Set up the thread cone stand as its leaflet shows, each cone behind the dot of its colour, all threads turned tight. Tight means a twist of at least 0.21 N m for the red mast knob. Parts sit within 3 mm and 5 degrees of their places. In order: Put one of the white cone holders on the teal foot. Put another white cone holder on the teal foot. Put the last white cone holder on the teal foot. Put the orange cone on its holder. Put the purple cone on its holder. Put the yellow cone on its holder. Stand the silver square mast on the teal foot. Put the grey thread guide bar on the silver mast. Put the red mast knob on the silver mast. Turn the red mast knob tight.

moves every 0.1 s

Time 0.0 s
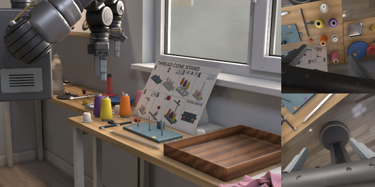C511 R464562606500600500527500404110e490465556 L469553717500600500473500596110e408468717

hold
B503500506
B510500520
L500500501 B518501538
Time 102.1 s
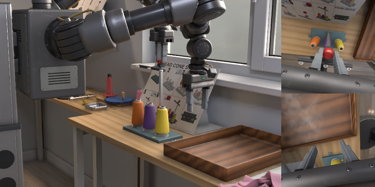C511 R551588591500600500420500440060e546496535 L521553653500600500541500409026e460463670

L500501499499558500500e501501502
L500501499499558500500e501502504
L500501499499557500500e501502504
L500501499499558500500e500501502
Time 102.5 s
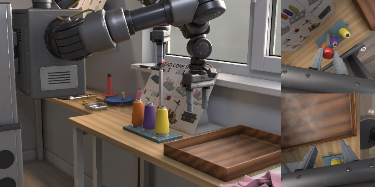C511 R551588591500600500420500440060e546496535 L522553653500600501461501408026e460463670

L500501499499558500500e499501501
L500501500499558501500e500501501
L499501500499557501500e500501501
L499501500499557501500e501501502
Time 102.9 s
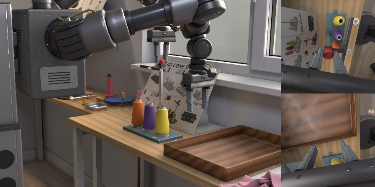C511 R551588591500600500420500440060e546496535 L522553653500600500406501466026e460463670

L499501500499558501500e501502502
L499501500500558501500
L500501500500558500500
L500501500500559500500
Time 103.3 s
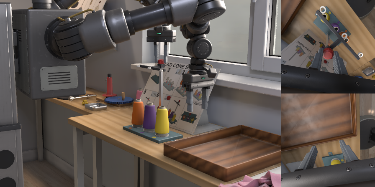C511 R551588591500600500420500440060e546496535 L522553653500600500412500547026e459461669

L500501500500545500500
L500501500500524500500
hold
hold
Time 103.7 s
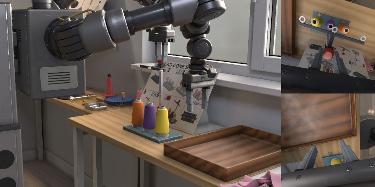C511 R551588591500600500420500440060e546496535 L521553653500600500439500579026e458460666

hold
L500500500500500500500
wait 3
L500500500500500500512
hold
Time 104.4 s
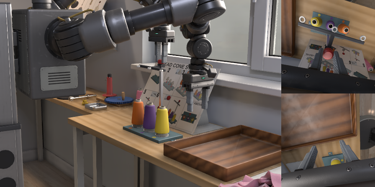C511 R551588591500600500420500440060e546496535 L521553653500600500439500579032e458460666

hold
hold
L500500500500491500500
L500500500500469500500
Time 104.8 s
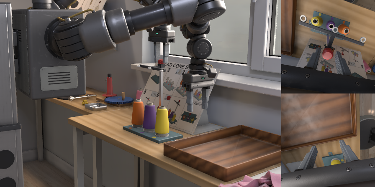C511 R551588591500600500420500440060e546496535 L521554653500600500432500573038e459460666

L500500500499451500500
L500500500499444500500
L499501500500443500500
L499501500500442501500
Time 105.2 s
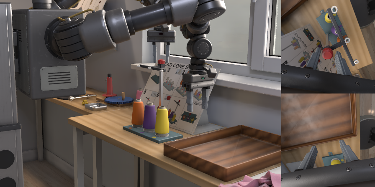C511 R551588591500600500420500440060e546496535 L521554653500600500400500502038e460463671

L500500500500442501500
L500500500500443500500
L500500500500442500500
L500500500500443500500
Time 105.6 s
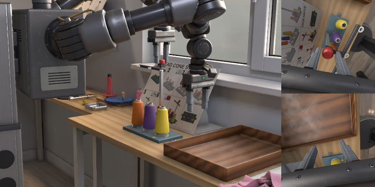C511 R551588591500600500420500440060e546496535 L522554653500600499431499428038e462468676

L500500500500442501500
L500500500500442500500
L499500500500443500500e504506503
L499500500500443500500e502502500
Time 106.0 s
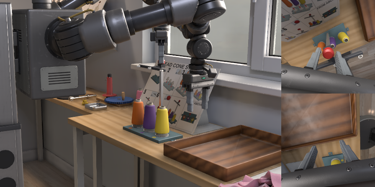C511 R551588591500600500420500440060e546496535 L522554653500600499507499400038e464472679

L499500499500442501500e500499497
L500500500500442501500e501500499
L500499500500442500500e501500499
L500500500500442500500e499498499
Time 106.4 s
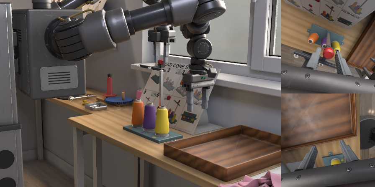C511 R551588591500600500420500440060e546496535 L522554653500600499578500437038e464472678

L500500500500443500500e500499499
L500499500500442500500e501500499
L499500500500443500500e500500500
L499500500500443501500e501501500
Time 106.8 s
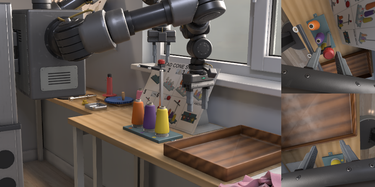C511 R551588591500600500420500440060e546496535 L521554653500600500599500515038e464472678

L500500500500442501500e501500499
L500500500500442500500e501501500
L500500500500442500500e499500501
L500500500500443500500e500500500
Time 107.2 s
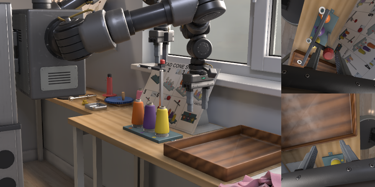C511 R551588591500600500420500440060e546496535 L522554653500600500556500583038e464472678

L500500500500442500500e500501500
L499500500500442500500e500500500
L499500500500451500500
L500499500500473500500
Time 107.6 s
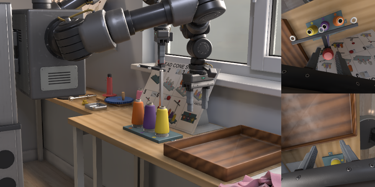C511 R551588591500600500420500440060e546496535 L521554653500600500486500599038e464473678

hold
L500500500500499500500
L500500500500500500462
hold
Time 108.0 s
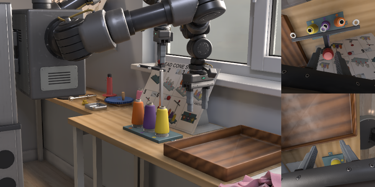C511 R551588591500600500420500440060e546496535 L522554653500600500483500599030e465473679

hold
hold
L499500500500509500500e498496498
L499500500500530500500
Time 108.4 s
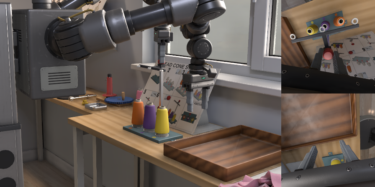C511 R551588591500600500420500440060e546496535 L522554653500600500492500600026e465473678

L499500500500549500500
L500500500500557500500e495488492
L500500500500557500500
L500500499500558500500
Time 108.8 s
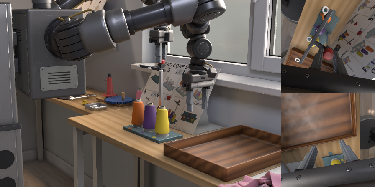C511 R551588591500600500420500440060e546496535 L522554653500600500566500575026e463468675

L500500499499558500500e494488491
L500500500499558500500
L499500500499558500500
L499500500500559500500e497495495
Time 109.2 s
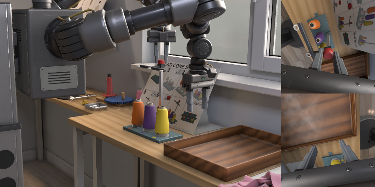C511 R551588591500600500420500440060e546496535 L522554653500600500600500502026e461464671

L500500500500558500500e499499499
L500500500500558500500
L500500500500558500500e499499499
L499500499499558500500e500501502
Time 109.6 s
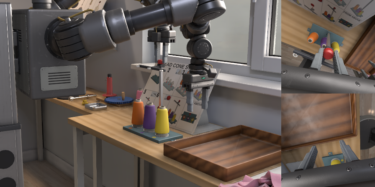C511 R551588591500600500420500440060e546496535 L521554653500600500569500427026e460463670

L500500500499557500500e501502503
L500500500499558500500e500501502
L500500499499558500500e500501502
L500500499499558500500e500501503
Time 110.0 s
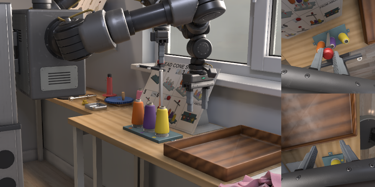C511 R551588591500600500420500440060e546496535 L521554653500600501493501400026e460463670

L500500499499558500500e500501503
L500500499499557500500e499500503
L499500499499557500500e499500503
L499500500499559500500e500501503
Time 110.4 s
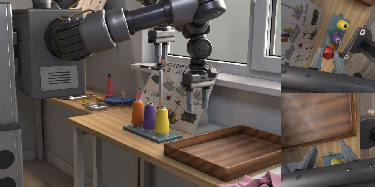C511 R551588591500600500420500440060e546496535 L522554653501600501421501438026e460463670

L499500500499558501500
L500500500499558501500e500500499
L499500499499558501500e501502502
L499500500500558501500
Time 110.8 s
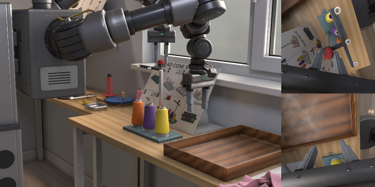C511 R551588591500600500420500440060e546496535 L522554653500600500401500516026e460463670

L499501500500557500500
L499501500500558500500
L500500499500550500500
L500500500500528500500
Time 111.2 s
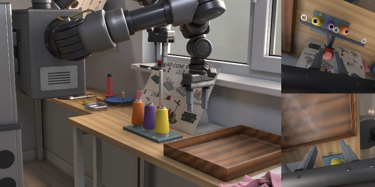C511 R551588591500600500420500440060e546496535 L521554653500600500438500579026e459460666

L500500500500509500500
hold
hold
L500500500500500500512
hold
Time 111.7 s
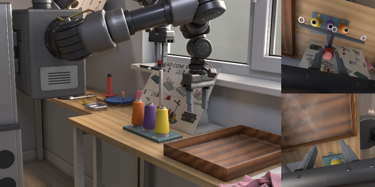C511 R551588591500600500420500440060e546496535 L521554653500600500440500580026e459460666

hold
hold
L500500500500491500500
L500500500500470500500
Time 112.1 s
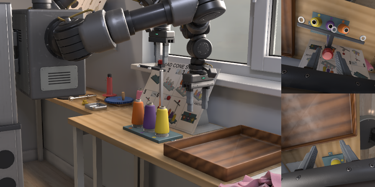C511 R551588591500600500420500440060e546496535 L521554653500600500437500578038e459460666

L500500500500452500500
L500500501500444500500
L500500501500442500500
L500500500500441500500
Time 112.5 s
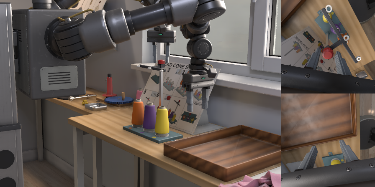C511 R551588591500600500420500440060e546496535 L522554653500600500401500514038e460463671

L500500499500443500500
L500500500500443500500
L499500500500442500500
L499500500500443500500
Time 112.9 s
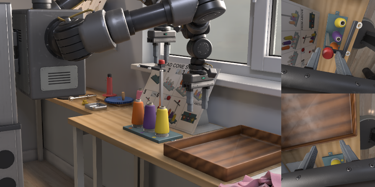C511 R551588591500600500420500440060e546496535 L522554653500600500423500436038e462468675

L500500500500443500500
L500500500500443500500
L500500500500442500500e503506503
L500499500500442500500e501502501
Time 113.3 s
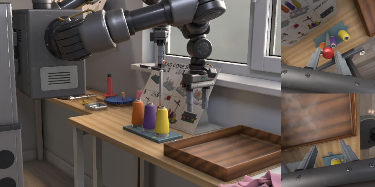C511 R551588591500600500420500440060e546496535 L522554653500600500495500400038e464472678

L499499500500442500500e501500499
L499500500500442500500e500500500
L500500500500443500500e500500500
L500500500500443500500e500499499
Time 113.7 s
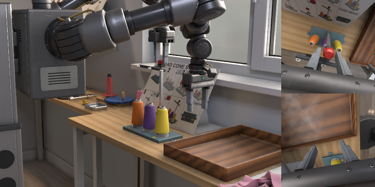C511 R551588591500600500420500440060e546496535 L521554653500600500570500429038e464472678

L500500500500442500500e501501500
L500500499500442500500e500500500
L500500500499443500500e499498499
L499499500499442500500e499498500
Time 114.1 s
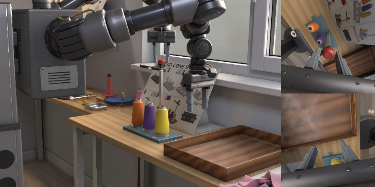C511 R551588591500600500420500440060e546496535 L522554653500600500600500503038e464472678

L499499500500442501500e500500500
L500500500500443501500e501501499
L500500500500442500500e501502500
L500500500500442500500e499500500
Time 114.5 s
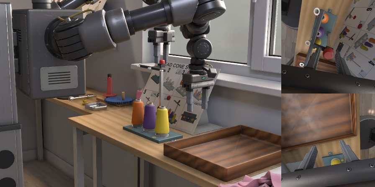C511 R551588591500600500420500440060e546496535 L522554653500600500565500576038e464472678

L499500500500442500500e500500500
L499500500500442500500e500500500
L500500500500451500500
L500499500500472500500
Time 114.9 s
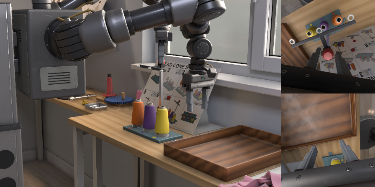C511 R551588591500600500420500440060e546496535 L521554653500600500493500600038e464473678

L500500500
hold
L500500500500501500462
hold
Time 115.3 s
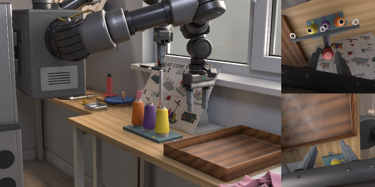C511 R551588591500600500420500440060e546496535 L522554653500600500484500599038e465474679

hold
hold
L500500500500508500500
L499500500500530500500e496492497
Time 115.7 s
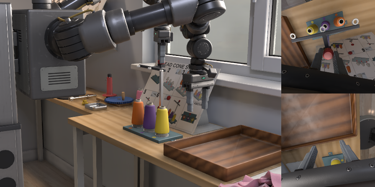C511 R551588591500600500420500440060e546496535 L522554653500600500488500599026e465473678

L499500500500549500500
L500500500500556500500
L500500500499557500500e494488492
L500500499499559500500
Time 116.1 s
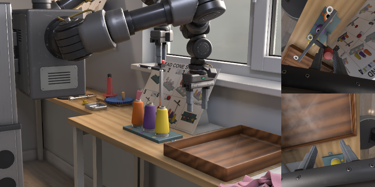C511 R551588591500600500420500440060e546496535 L522554654500600500559500581026e463469675

L499500499499558500500
L499500499500557500500
L500500500500557500500
L500500500500558500500
